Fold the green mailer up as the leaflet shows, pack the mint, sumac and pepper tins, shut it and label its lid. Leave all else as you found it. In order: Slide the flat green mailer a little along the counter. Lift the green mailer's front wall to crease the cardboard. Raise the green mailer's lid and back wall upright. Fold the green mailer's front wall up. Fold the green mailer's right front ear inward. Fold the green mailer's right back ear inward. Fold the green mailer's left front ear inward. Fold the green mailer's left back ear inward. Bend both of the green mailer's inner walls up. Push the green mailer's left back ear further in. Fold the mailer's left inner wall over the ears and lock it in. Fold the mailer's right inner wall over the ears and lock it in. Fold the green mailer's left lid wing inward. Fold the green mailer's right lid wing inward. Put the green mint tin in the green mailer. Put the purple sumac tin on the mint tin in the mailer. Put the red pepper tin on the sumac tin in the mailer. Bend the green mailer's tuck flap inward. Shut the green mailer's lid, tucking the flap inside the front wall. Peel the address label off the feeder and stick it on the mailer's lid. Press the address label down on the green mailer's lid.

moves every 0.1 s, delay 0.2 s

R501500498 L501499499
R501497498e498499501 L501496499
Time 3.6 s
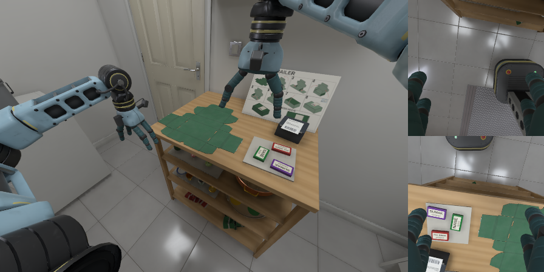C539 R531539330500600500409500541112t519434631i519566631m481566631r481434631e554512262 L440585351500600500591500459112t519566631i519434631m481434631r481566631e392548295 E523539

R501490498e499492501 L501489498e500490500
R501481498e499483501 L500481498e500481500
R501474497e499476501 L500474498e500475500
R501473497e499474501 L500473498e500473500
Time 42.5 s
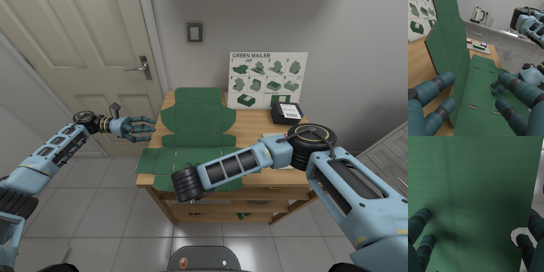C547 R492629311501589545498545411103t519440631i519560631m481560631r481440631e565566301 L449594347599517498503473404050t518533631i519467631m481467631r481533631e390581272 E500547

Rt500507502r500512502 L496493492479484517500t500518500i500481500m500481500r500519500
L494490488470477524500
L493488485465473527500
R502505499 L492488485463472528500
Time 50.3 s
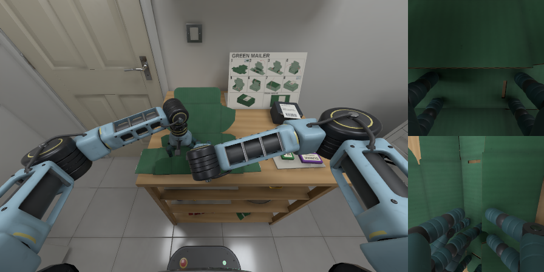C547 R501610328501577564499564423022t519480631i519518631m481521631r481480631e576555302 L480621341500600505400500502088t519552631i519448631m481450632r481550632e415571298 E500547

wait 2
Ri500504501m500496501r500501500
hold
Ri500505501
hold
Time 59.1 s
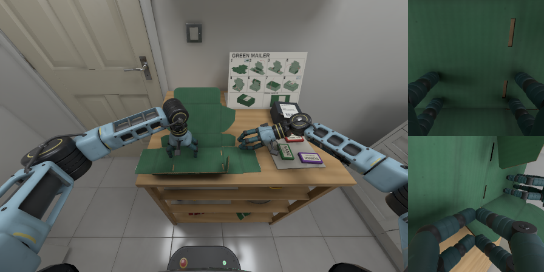C547 R544615348418556511443419485000t519493630i519506630m481505630r481492630e614573269 L480621340500600505400500502088t519553631i519449631m481450632r481550632e415571298 E500547

R491503544
R475505531
R469505517
R476503508r500503498
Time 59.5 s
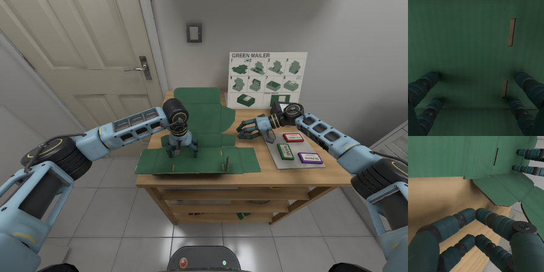C547 R544615363418556511443419483000t519493630i519506630m481505630r481492631e604575280 L480621340500600505400500502088t519553631i519449631m481450632r481550632e415571297 E500547

R487501503501501500500
hold
Rr500503499
hold
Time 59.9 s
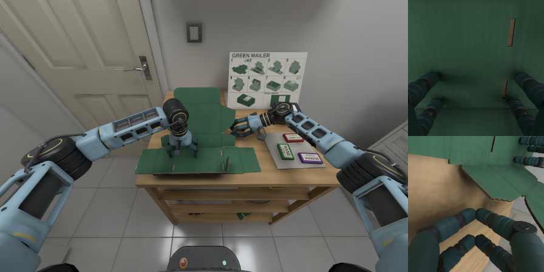C547 R537616366418556512443420483000t519493630i519506630m481505630r481492630e599576285 L480621340500600505400500502088t519553631i519449631m481450632r481550632e415571297 E500547

R499500498
R498501491
R497501482500500499500
R497501475
R497500472
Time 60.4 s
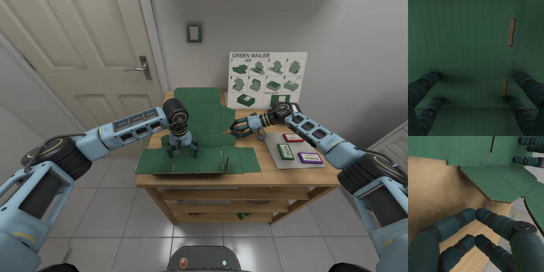C547 R537617365418556513443420483000t519493630i519506630m481505630r481492630e599576284 L480621340500600505400500502088t519553631i519449631m481450632r481550632e415571297 E500547

R496501471
R494500472
R491501473
R488500474
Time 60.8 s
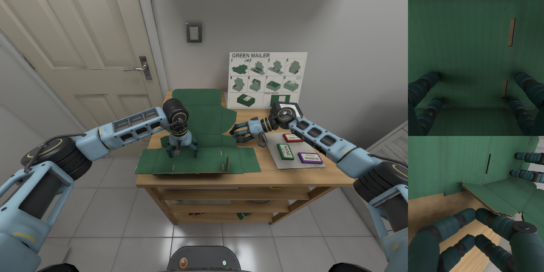C547 R536617357419556513442420483000t519493630i519506630m481505630r481492630e606576278 L480621340500600505400500502088t519553631i519449631m481450632r481550632e415571297 E500547

R485500475
R482500476
R480500478
R478500480
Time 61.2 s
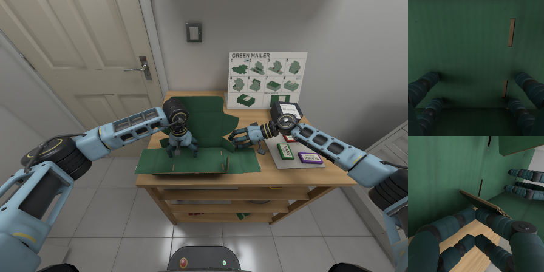C547 R533617348419557513442420483000t519493630i519506630m481505630r481492630e610575273 L480621340500600505400500502088t519553631i519449631m481450632r481550632e415571297 E500547

R476500483
R474500486
R473499490m500497499
R470500494
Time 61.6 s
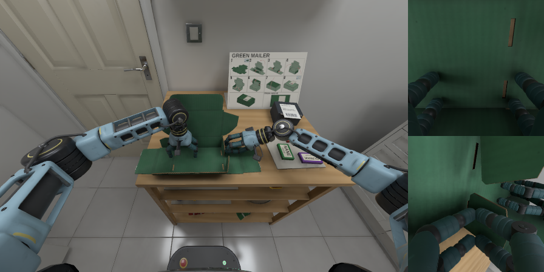C547 R526617342419557513442420483000t519493630i519506630m481505630r481492630e612575271 L480621340500600505400500502088t519553631i519449631m481450632r481550632e415571297 E500547

R470500500
R473500506
R482500506
R490500504
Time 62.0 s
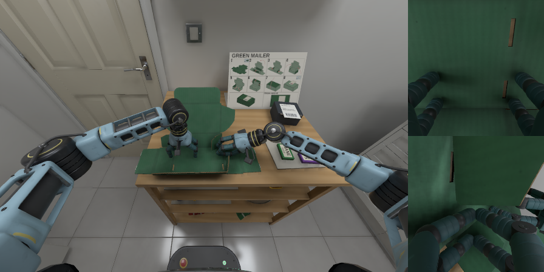C547 R517617340418556513442420483000t519493630i519506630m481503630r481490631e610576274 L480621341500600505400500502088t519553631i519449631m481450632r481550632e415571298 E500547

hold
R501500500
R516500496
R533499492
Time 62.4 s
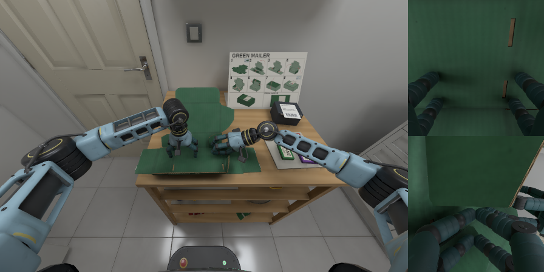C547 R513617341418556512442420483000t519493630i519506630m481504630r481491631e607577277 L480621340500600505400500502088t519553631i519449631m481450632r481550632e415571297 E500547

R544492493
R546483497499500499500 L499507499
R536475497496500494500 L499493499
R524470495493501488500m500498499 L499479499
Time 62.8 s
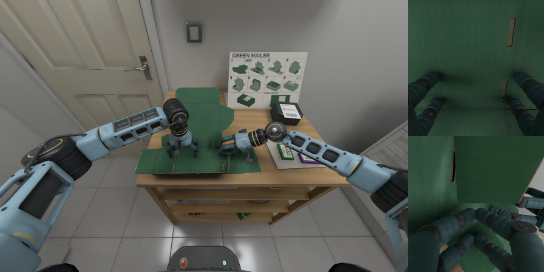C547 R521616339418556513442420483000t519493630i519506630m481504630r481491631e612575272 L480621340500600505400500502088t519553631i519449631m481450632r481550632e415571297 E500547

R514467491490501483500 L499476499
R510465488489502480500 L499481498i500499500m500498500r500502500
R510465487488502479500 Lm500498499r500502499
R509468488488502479500
